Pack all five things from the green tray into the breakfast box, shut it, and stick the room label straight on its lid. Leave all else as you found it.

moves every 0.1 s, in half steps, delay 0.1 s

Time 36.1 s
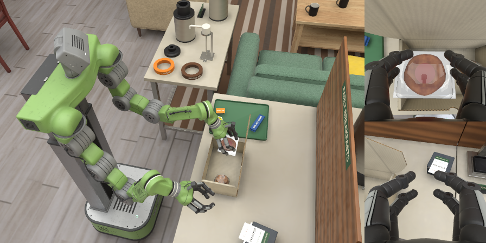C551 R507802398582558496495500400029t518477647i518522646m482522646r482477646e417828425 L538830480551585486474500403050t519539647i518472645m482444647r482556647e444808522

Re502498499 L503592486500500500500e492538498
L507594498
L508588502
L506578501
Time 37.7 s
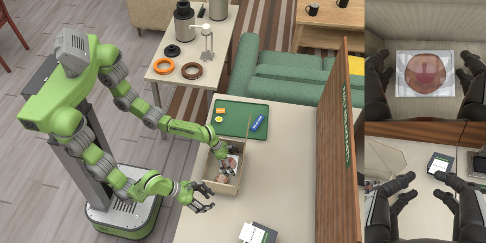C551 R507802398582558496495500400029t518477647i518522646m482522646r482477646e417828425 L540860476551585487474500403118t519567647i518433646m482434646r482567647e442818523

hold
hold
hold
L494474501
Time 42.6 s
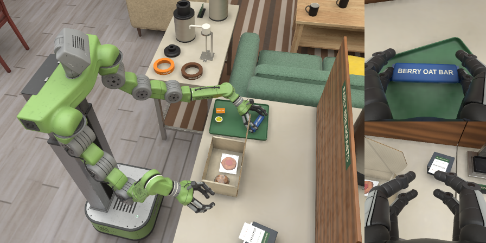C551 R507802398582558496495500400029t518477647i518522646m482522646r482477646e417828424 L584860541569555453443500418102t519561648i518443647m482435647r482568647e466809559

Lt500494501i500513501m500520502
Lm500520502r500480503
hold
hold
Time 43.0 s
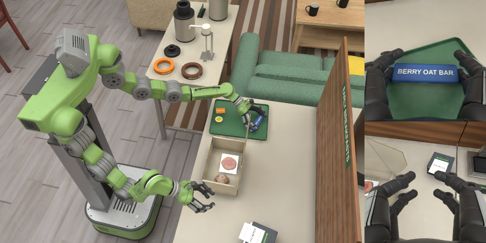C551 R507802398582558496495500400029t518477647i518522646m482522646r482477646e417828424 L584860541569555453443500418083t519556649i518456648m482436646r482567646e466809559

L496496501
hold
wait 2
L496468501
L489440504
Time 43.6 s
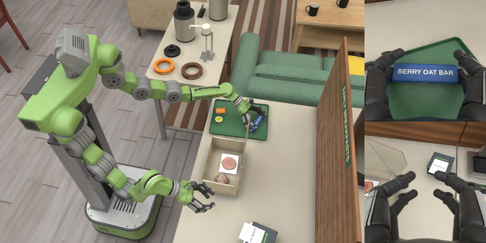C551 R507802398582558496495500400029t518477647i518522646m482522646r482477646e417828424 L584860541569555453444500417083t519556649i518457648m482436646r482567646e466809559

L468412513
L442404519
L425398513
L417406493500500502500
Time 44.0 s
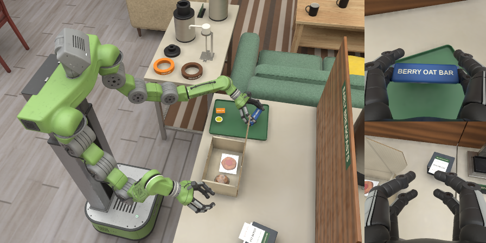C551 R507802398582558496495500400029t518477647i518522646m482522646r482477646e417828424 L578845544569555453444500417083t519556649i518457648m482436646r482567646e459813559

L417432451501500504500
L422460414503498505500
Re502498500 L430486387503498505500e450532449
L437496378502498507500
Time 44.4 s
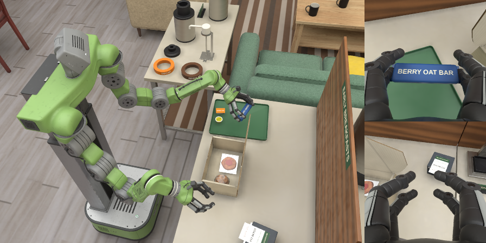C551 R507802398582558496495500400029t518477647i518522646m482522646r482477646e417828424 L562831536569557455445500416083t519556649i518457648m482436646r482567646e446818554

L439502376502500507500
L439502378502500507500
L439500378503498505500
L439500378503498505500
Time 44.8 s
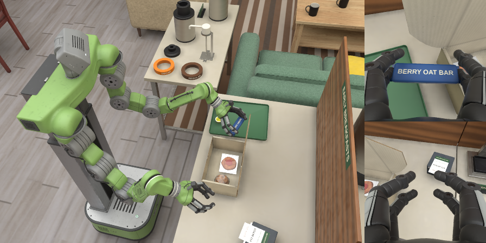C551 R507802398582558496495500400029t518477647i518522646m482522646r482477646e417828425 L550831512567561457447500416083t519556649i518457648m482436646r482567646e436823544

L439500378502498507500
L440502381502498507500
L443500388503498505500
L450502400503498505500
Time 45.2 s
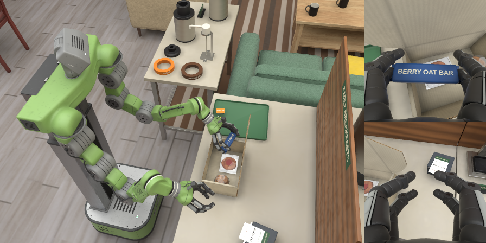C551 R507802398582558496495500400029t518477647i518522646m482522646r482477646e417828425 L537831487566564460449500414083t519556649i518457648m482436646r482567646e430823536

L475510434502498507500
L502520474502498507500
L524530510504498507500
L533542526502496507500
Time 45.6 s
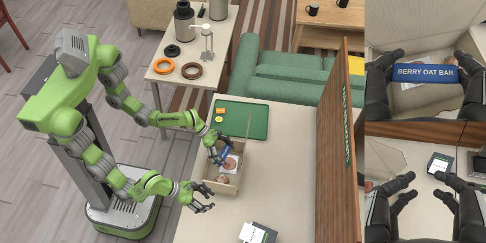C551 R507802398582558496495500400029t518477647i518522646m482522646r482477646e417828425 L532834472564568463450500413083t519556649i518457648m482436646r482567646e430822530

L530564522501498504500
L522580509501498502500
L512572501
L506548499
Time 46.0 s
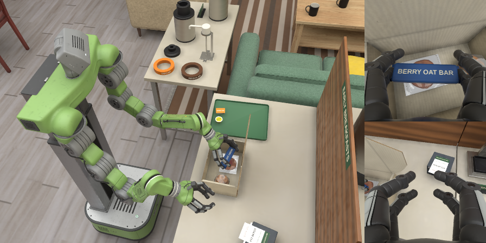C551 R507802398582558496495500400029t518477647i518522646m482522646r482477646e417828425 L538846476562571466452500412083t519556649i518457648m482436646r482567646e432823530

L502526500t500504500i500493501m500512503r500487503
L500512502t500512499i500479501m500500503r500499503
Lt500517498i500471499m500491501r500506501
Lt500514498i500476497m500491500r500508500
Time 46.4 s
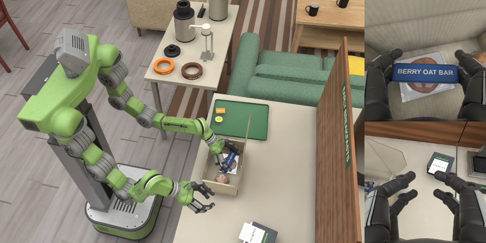C551 R507802398582558496495500400029t518477647i518522646m482522646r482477646e417828425 L539853475562571466452500412094t519560649i518450649m482435647r482567647e432825530

Lm500492499
Lm500497499r500503499
hold
Lm500501500r500499500
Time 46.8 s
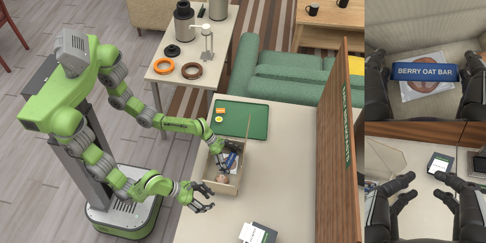C551 R507802398582558496495500400029t518477647i518522646m482522646r482477646e417828425 L539853476562571466452500412126t519574647i518427647m482425647r482575646e432825530

hold
L500500502
hold
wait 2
Re502498500 L491470504e502502500
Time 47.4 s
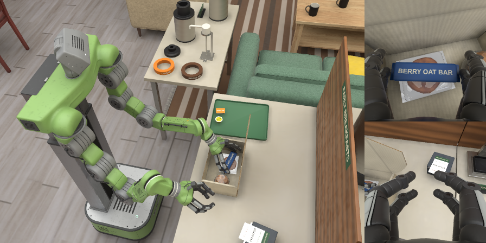C551 R507802398582558496495500400029t518477647i518522646m482522646r482477646e417828425 L539854476562571466452500412126t519574647i518426647m482426647r482574647e432825531

L482440506500502500500
L462410505
L441398505500500500500
L430392510500498500500
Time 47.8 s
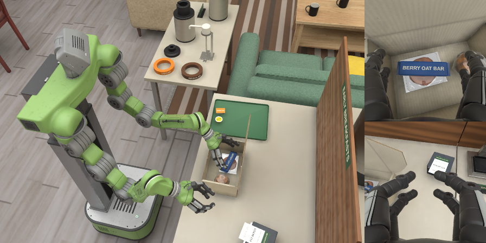C551 R507802398582558496495500400029t518477647i518522646m482522646r482477646e417828425 L534841476562571466451500413126t519574647i518426647m482426647r482574647e431824531

L428398524500494502500t500497500i500503500m500503500r500497500
L446428555501488504500t500491500i500508500m500509500r500491500
L467462587502480507500t500488500i500512500m500512500r500488500
L490500613502474509500t500489500i500511500m500511500r500489500
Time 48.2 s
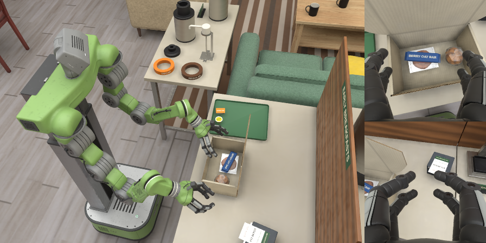C551 R507802398582558496495500400029t518477647i518522646m482522646r482477646e417828425 L522824484563571469457500410120t519568647i518432647m482432647r482568647e425821533

L503524624502472509500t500492500i500511500m500511500r500489500
Re500498500 L510540630502470511500t500494500i500511500m500511500r500489500e487516530
L511542628502468509500t500495500i500511500m500511500r500489500
L509544627502468509500t500495500i500511500m500511500r500489500
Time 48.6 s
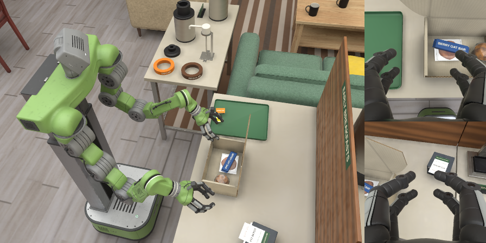C551 R507802398582558496495500400029t518477647i518522646m482522646r482477646e417828425 L523829509563576482475498403095t519557647i518446647m482446647r482554647e421822539

L507548625504468509500t500493500i500511500m500511500r500489500
L508548623504468511500t500492500i500511500m500511500r500488500
L507548619504468509500t500491500i500510500m500510500r500495500
L506540602502472507500t500491500i500505500m500505500r500495500
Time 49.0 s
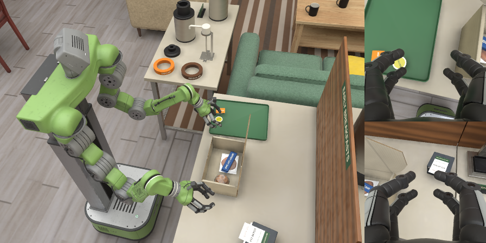C551 R507802398582558496495500400029t518477647i518522646m482522646r482477646e417828425 L525838535560580497497498400074t519549647i518458647m482459647r482541647e419824544

L502530577503478505500t500491500i500504500m500503500r500496500
L500516541501488502500t500492500
L499504514t500499499i500507499m500507499r500492499
L500498502500498500500t500498500i500501500m500501500r500499500
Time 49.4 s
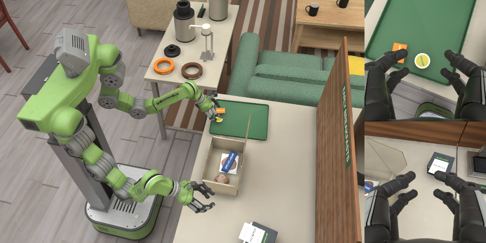C551 R507802398582558496495500400029t518477647i518522646m482522646r482477646e417828425 L525844548557582505510499400059t519538647i518463647m482463647r482537647e419825547

Lt500498500
hold
hold
hold
L506520501
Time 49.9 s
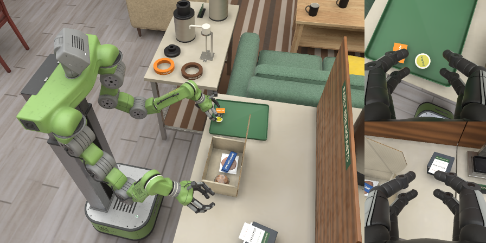C551 R507802398582558496495500400029t518477647i518522646m482522646r482477646e417828425 L525844548557582506511500401056t519536647i518464647m482464647r482536647e419825547

L516542502
L522556503502500500500
L523554506
L519548505
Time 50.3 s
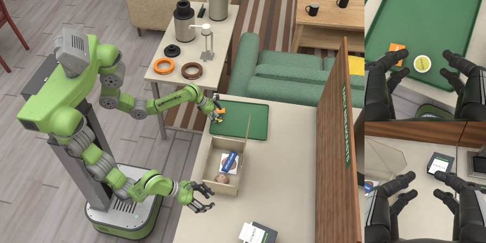C551 R507802398582558496495500400029t518477647i518522646m482522646r482477646e417828425 L528851549557582506511500401056t519536647i518464647m482464647r482536647e420826547

L514538503t500497500i500503500m500503500r500497500
L506522501t500491500i500509500m500509500r500491500
L502508500t500487500i500512500m500512500r500488500
Lt500487500i500512500m500513500r500488500
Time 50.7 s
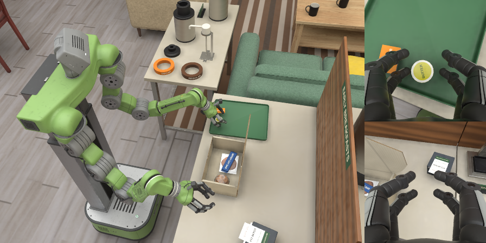C551 R507802398582558496495500400029t518477647i518522646m482522646r482477646e417828425 L532859549557582506511501401051t519533647i518467647m482466647r482533647e422828547

Lt500487500i500513500m500513500r500487500
Lt500498499i500503499m500503499r500497499
Lt500498498i500504498m500507497r500493497
Lt500497497i500506496m500512495r500488495
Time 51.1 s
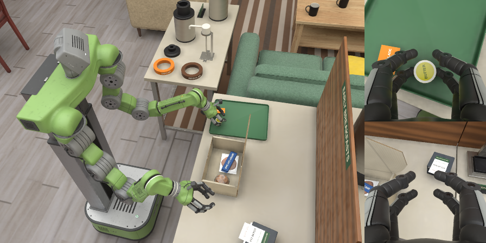C551 R507802398582558496495500400029t518477647i518522646m482522646r482477646e417828425 L532859549557582506510501401022t519518647i518480647m482475648r482525648e422828547

Lt500494497i500509496m500514495r500486495
hold
Li500504499
L498494500t500499500i500501500
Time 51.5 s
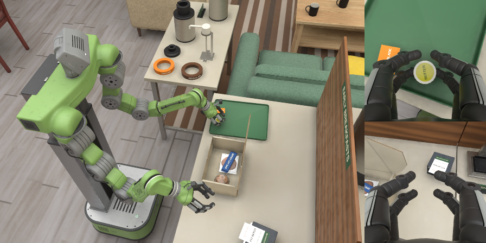C551 R507802398582558496495500400029t518477647i518522646m482522646r482477646e417828425 L532859549557582506510501401012t519515644i518487643m482476646r482524646e422828547

L499474498
L498450491498502500500
L499432463498508500500
L498426432500514502500e524480485
